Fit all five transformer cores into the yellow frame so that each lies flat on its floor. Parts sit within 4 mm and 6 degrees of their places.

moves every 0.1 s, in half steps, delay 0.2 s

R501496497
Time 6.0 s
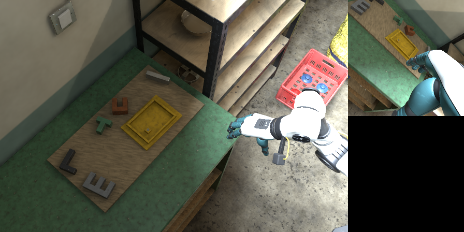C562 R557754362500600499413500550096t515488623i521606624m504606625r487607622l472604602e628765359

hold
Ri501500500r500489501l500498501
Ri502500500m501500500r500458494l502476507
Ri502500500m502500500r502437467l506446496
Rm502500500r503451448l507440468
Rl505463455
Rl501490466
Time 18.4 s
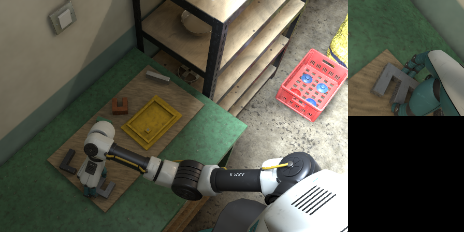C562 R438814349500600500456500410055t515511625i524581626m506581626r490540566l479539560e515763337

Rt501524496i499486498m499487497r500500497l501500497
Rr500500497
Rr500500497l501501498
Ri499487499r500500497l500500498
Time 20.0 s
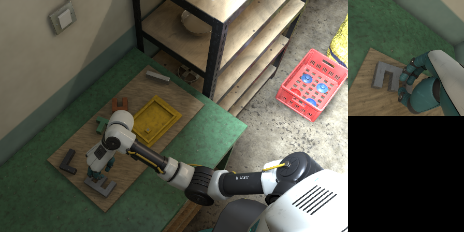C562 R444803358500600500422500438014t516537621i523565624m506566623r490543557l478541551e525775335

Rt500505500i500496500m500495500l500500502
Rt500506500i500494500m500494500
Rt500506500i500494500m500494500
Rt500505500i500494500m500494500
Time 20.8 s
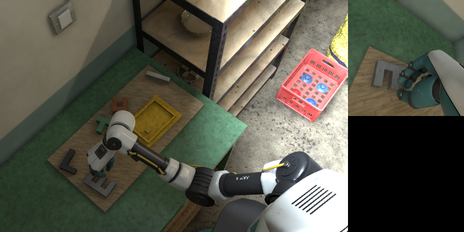C562 R444803359500600500421500439004t515538625i524557626m507557626r490540566l479539560e526775335

Rt500471500i500523500m500526500
Rt500468500i500527500m500529500
Ri499522499m500521499
hold
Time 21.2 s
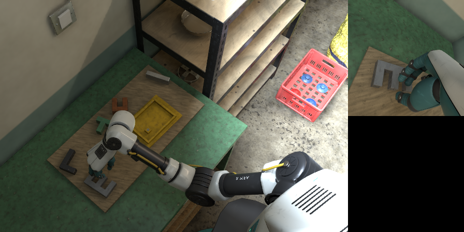C562 R444803359500600500421500439028t515525625i524568626m507569626r490540566l479539560e526775335

Rt500496499
hold
hold
R499498497500498500500
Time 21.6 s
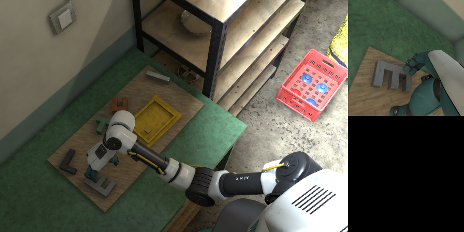C562 R444803359500600500421500439070t515505625i523590625m507589625r490540566l479539560e526775335

R499498494500496500500
R496496492500492500500
R493496488500488500500
R492496487500486500500
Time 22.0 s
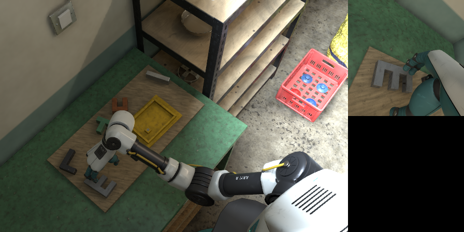C562 R444803358500600500422500437071t515504624i523590625m507590625r490540566l479539560e525774335

R493498486500486500500
R493496486500486500500
R495496487500486500500
R493496488500486500500
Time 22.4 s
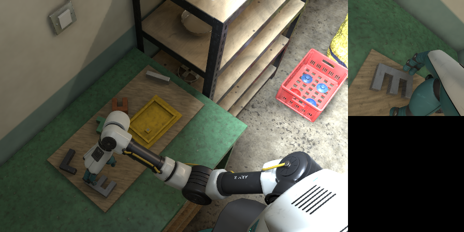C562 R442803356500600500429500430071t515504624i523590625m507590625r490540566l479539560e523772335

R492496487502486501500
R492498487502484501500
R492502487500484500500
R493510488500486500500
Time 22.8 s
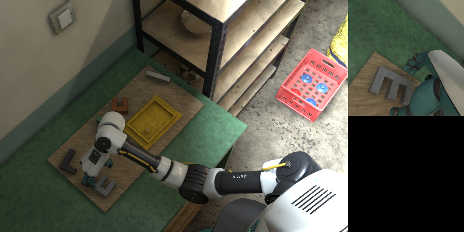C562 R441803354500600500436500423071t515504624i523590625m507590625r490540566l479539560e520770335

R495518487500488500500
R495520489500490500500
R496514492500492500500
R499508494
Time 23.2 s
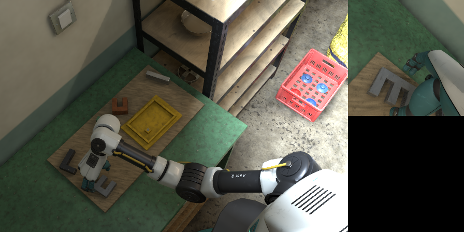C562 R439806352500600500444500417071t515504624i523590625m507590625r490540566l479539560e518767336

hold
hold
hold
R501510498
R501524498
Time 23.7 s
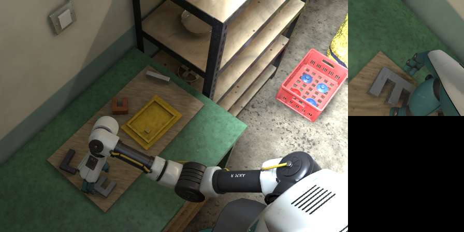C562 R439808351500600500446500416071t515504624i523590625m507590625r490540566l479539560e517767336

R501528498
R501522498t500508500i500493500m499494500
R501516498t500514500i500487500m499488500
R502510497t500513500i500487500m500488500
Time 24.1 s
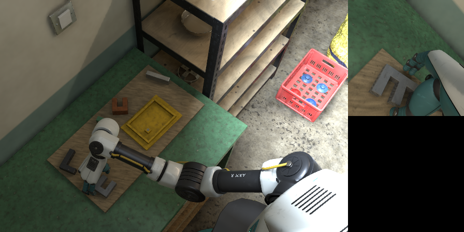C562 R439811351500600500446500416071t515504624i523590625m507590625r490540566l479539560e518767336

Rt500511500i500496500m500492500
Rt500509499i500496500m500497499r500500499l500500499
R503502499500500500500t501520497i499492499m500493498r500500497l500500497
Rt502528495i499487499m500488497l501500497
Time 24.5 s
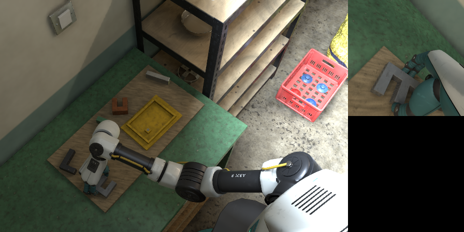C562 R438814351500600500446500416055t515511624i524581625m506581626r490540566l479539560e518767336

Rr500500497
Rt502528494i499484498m500485497r500500497l501501497
Rr500500497
Rr500500497l500500498
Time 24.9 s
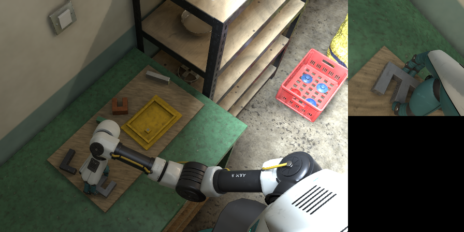C562 R439815351500600500446500416053t515513624i523582625m506582625r490540563l479539557e518767336

Rr500500497l500500498
hold
R502494497
R502482497m499486497r500501498l500501499
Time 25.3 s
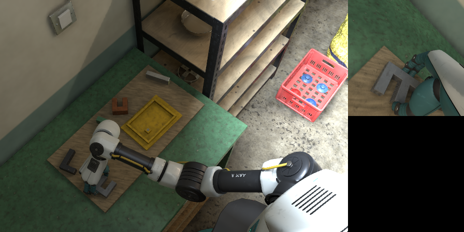C562 R438815351500600500446500416053t515513624i524581625m507581625r490540560l479540554e518767336

R506462502500508500500
R509436511502520501500
R519434522502536501500r499501499l500501499
R530450534500554500500
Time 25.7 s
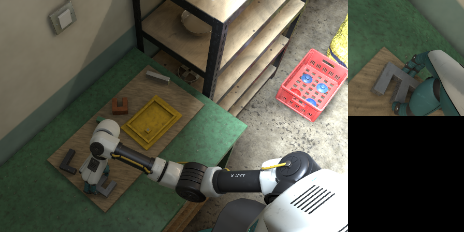C562 R439812352500600500445500417053t515513624i524581625m506581625r490541557l479541552e518768336

R536472543500568500500
R535486548500572500500r500502499
R535492548500572500500
R537492549500574500500
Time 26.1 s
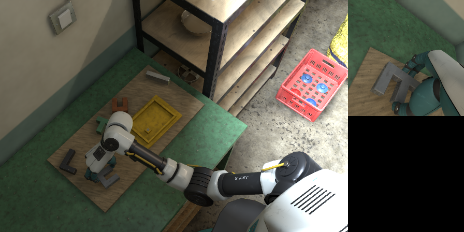C562 R444803359500600500419500441053t515513624i524581625m506581625r490541556l478541551e526775335

R538492547502574501500
R538492547502574501500
R536494546500574500500
R536494546500574500500
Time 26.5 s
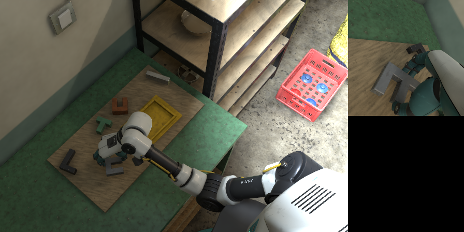C562 R451803369500600500401500489053t515513624i524581625m506581625r490543556l478542551e535782332

R537492549503574499500
R537492549503574499500
R536492546501574498500
R536494546500574500500
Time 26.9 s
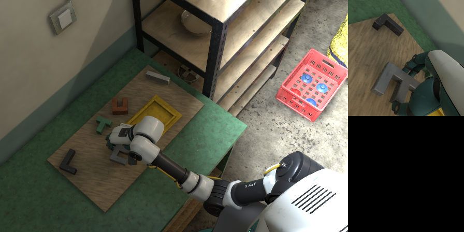C562 R459803380500600499408500540053t515513624i524581625m506581625r490543556l478542551e540786328

R535492548501574498500
R537492549503574499500
R537492549503574499500
R538494547501574498500
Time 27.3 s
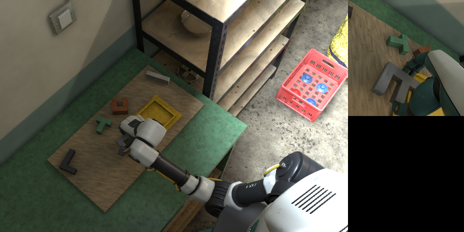C562 R466804390500600499441501580053t515513624i524581625m506581625r490543556l478542551e541786328

R537492549501576498500
R537492549501574498500
R537492549501574498500
R538494547500574500500
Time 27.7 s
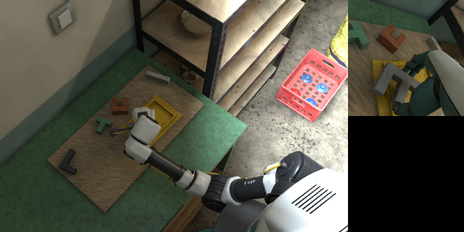C562 R473804400500600499489500599053t515513624i524581625m506581625r490543556l478542551e538784333

R536500546500574500500
R536510543500570500500
R530514537501558498500
R522510524501540498500
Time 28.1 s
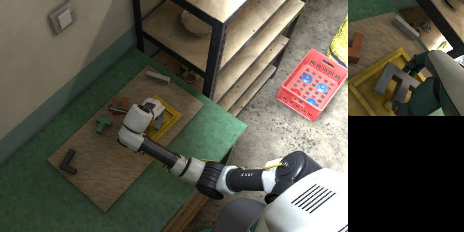C562 R481804411499600499540501592053t515513624i524581625m506581625r490543556l478542551e534779343

R511502512501524498500
R505496503
R502494497502502501500
hold
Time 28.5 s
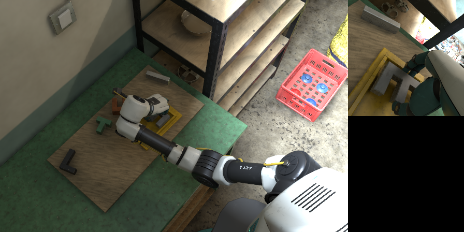C562 R485808417500600500567500575053t515513624i524581625m506581625r490543556l478542551e531774349

hold
R499496497
R499500497501498498500
R499502497
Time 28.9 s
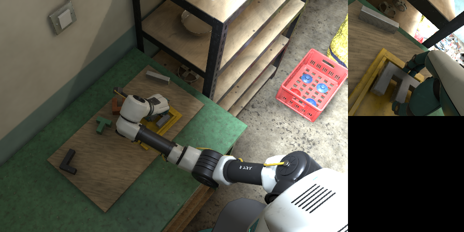C562 R485808417500600500567500574053t515513624i524581625m506581625r490543556l478542551e531775349

R501504498
R501506498
R502506497500500500500
R502504497
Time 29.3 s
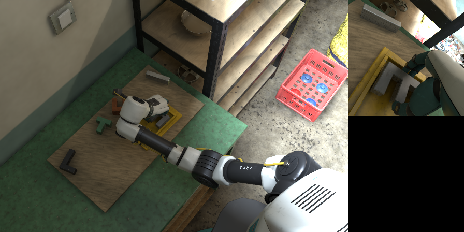C562 R485810417500600500567500575053t515513624i524581625m506581625r490543556l478542551e531775349

R501500496
R499496497
hold
hold
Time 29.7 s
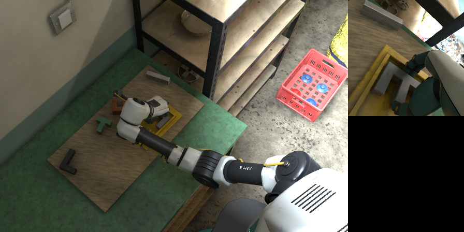C562 R485812417500600500567500575053t515513624i524581625m506581625r490543556l478542551e532775349

R499498497t501514499i499492500m500493499
Rt501500500i500500501m500499500
Rt500498500i500502500m500502500
Rt500496500i500504500m500504500
Rt500493500i500506500m500506500r500499502l500499501
R502498497t500495500i500505500r500497503l501497503
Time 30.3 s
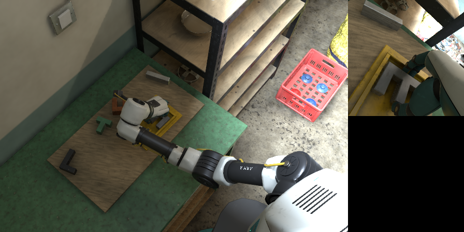C562 R485812417500600500567500575057t515511624i523583626m506583626r490543556l478542551e531775349

Rt500498500i500500499m500501500r500498506l501498505
Rt500501500m500498500r500499504
R502490497l500500502
R501478498r500500502l500500502
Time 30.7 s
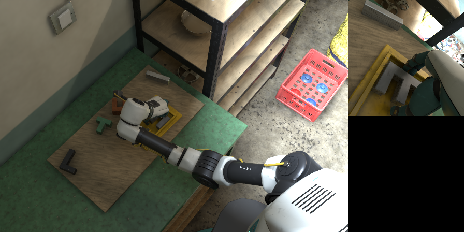C562 R485813417500600500567500575067t515506624i523588626m506588626r490540559l479539554e531775349

R501464498t500512500i500488501m500489500r500500505l500500504
R501456498i500487501m500488500r500500504
R501462506500498500500t500511500i500488500m500488500
R503478521502494501500t500509500i500494500
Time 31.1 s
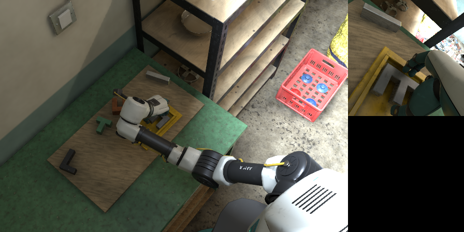C562 R485809417500600500567500575059t515509624i523584625m506584626r490540564l478539558e531774349

R504490548501488503500t500502500i500496500m500495500
R506496581502482504500t500503500
R507496608504476505500t500502499i500497499m500497499l500500499
R510496622504472505500t501509498i500495498m500495498r500500498l501500498
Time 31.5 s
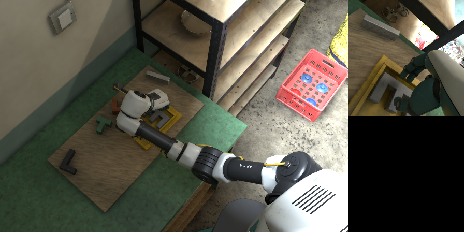C562 R485805422499600500563500577034t515522625i523571626m506571626r490540566l478539560e531773353

R508494624506472506500t500501500i501500500m501500500r500500501l501500500
R508494621506472506500i500502501m500502501r500500501
R507496597504476505500r500500501l500500501
R506494569504484505500i500501500m500501500
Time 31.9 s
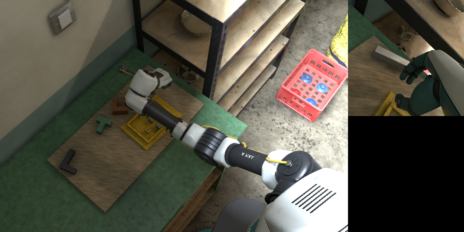C562 R486805446496600502549500587025t516527623i524567625m506567624r490540565l479539559e533766366

R503496536502492504500
R501494513
R500496500502498501500
hold
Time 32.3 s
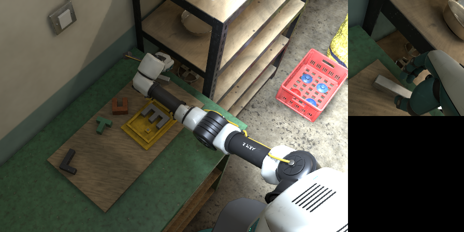C562 R487805462493600502538500593031t515524624i524570625m506570625r490540566l479539560e532757374

R502496497
R502496497
R502508494500498500500
R502522494
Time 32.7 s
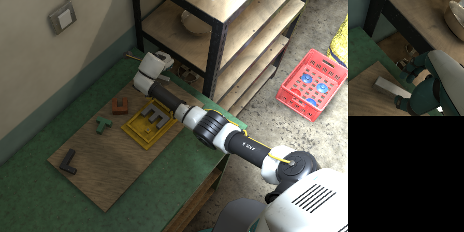C562 R487805462493600503537500593031t515524624i524570625m506570625r490540566l479539560e532757374

R502526494
R502522497t500506500i500494500m500494500
R502514497t500512500i500488500m500488500
R502508497t500512500i500488500m500489500
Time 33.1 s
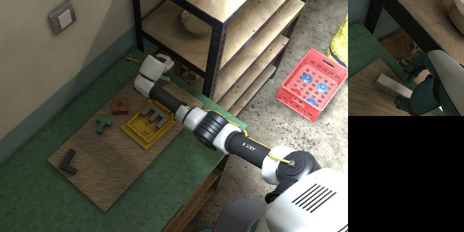C562 R487809462493600503536500593031t515524624i524570625m506570625r490540566l479539560e532757373

Rt500505499i499498499m500498499r500500499l500500499
Rt501512496i498496498m499496497r500500497l500500498
Rt502520492i498492496m499493495l501500497
R501498496t502520492m499491495r500500497
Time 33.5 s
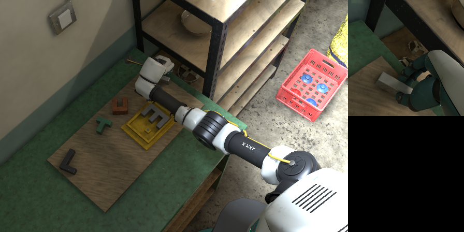C562 R487812462493600503536500593016t515531625i524561626m507562626r490540566l479539560e532757373

Rt502521492i499488496m500489495r500500497l501501497
Rt502520493m500489496r500500497
Rr500500497l500500498
Rr500500497l500500498
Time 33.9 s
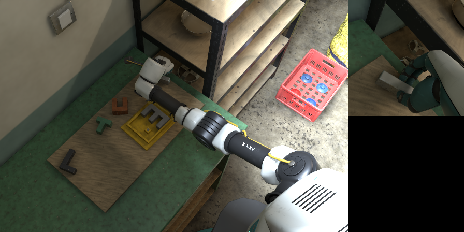C562 R487812462493600503536500593014t515533624i524562625m506562624r490540562l479539556e532757373

hold
Rr500501498l500501498
hold
R501490496
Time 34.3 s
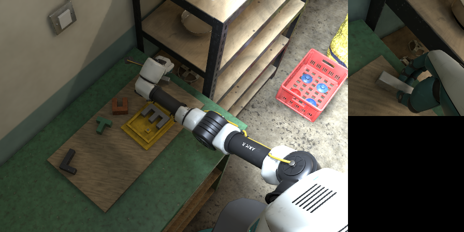C562 R487812462493600503536500593013t515533624i524562625m507562625r490540558l479540553e532757373

R501478496r499501499l500501499
R503456488502502501500
R506432473502506501500
R510432446500514500500i498490497r500501499
R511446419500522500500
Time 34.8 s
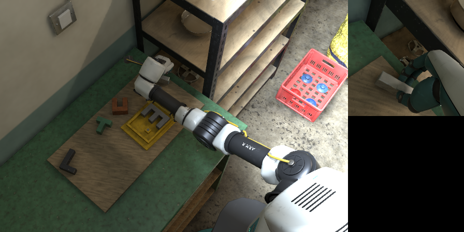C562 R487809461493600503537500593014t515533624i524561625m507562625r490542557l478541552e533758373

R513468402500526500500
R513484395500528500500
R513498398498528499500
R513508402498528499500
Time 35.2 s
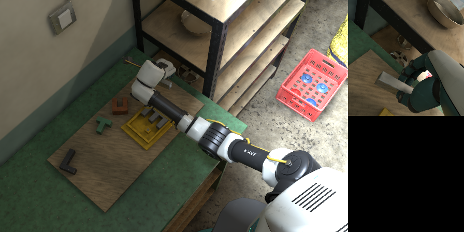C562 R489799448492600504548500588014t515533624i524561625m507562625r490542556l478542551e537768367

R510510420498524499500
R507510442500516500500
R505504467500510500500
hold
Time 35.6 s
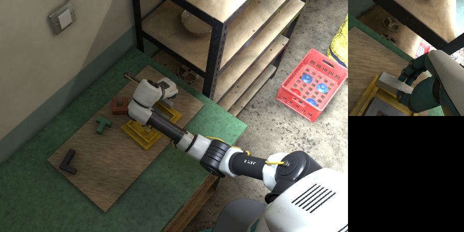C562 R492801429493600505564500577014t515533624i524561625m507562625r490542556l478541551e538776356

R502494494
hold
hold
hold
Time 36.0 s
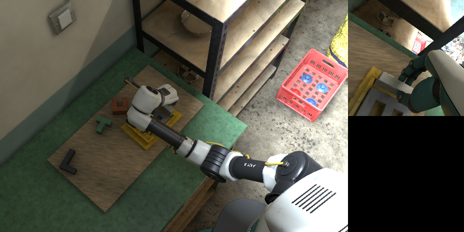C562 R492803425494600505567500574014t515533624i524561625m507562625r490542556l478541551e538777354

R499498497501500498500
R499502497
R499508497
R499510497500502500500
R501508496
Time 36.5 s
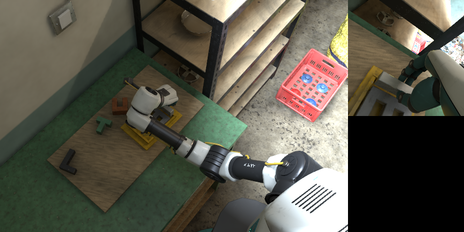C562 R492804425494600505567500574014t515533624i524561625m507562625r490542556l478541551e538777354

R499502494
R499502494
R501506496
R502508497
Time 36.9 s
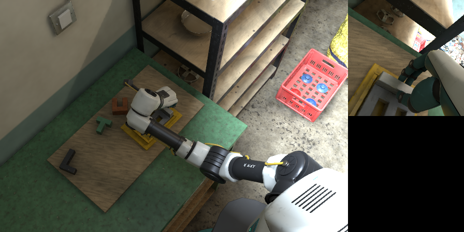C562 R492806425494600505568500574014t515533624i524561625m507562625r490542556l478541551e538777353

R501508498
R501504498
R501500498
hold
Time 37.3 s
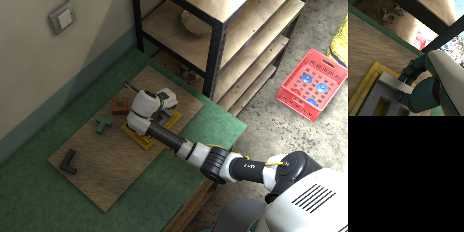C562 R492809425495600505568500574014t515533624i524561625m507562625r490542556l478541551e538778353

hold
R501500498t501511497i499494498m499495498
Rt499500500i500499500m500499500
Rt500498500i500502500m500502500
R501500496t500496500i500504500m500504500
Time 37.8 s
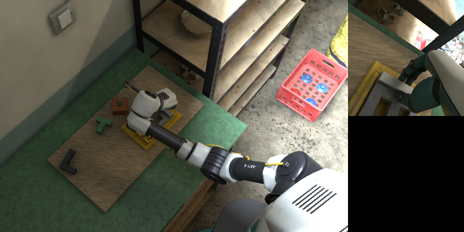C562 R492809425494600505568500574014t515533624i524562625m507562625r490542556l478541551e538778353

hold
Rm500502500
hold
Rt500497501
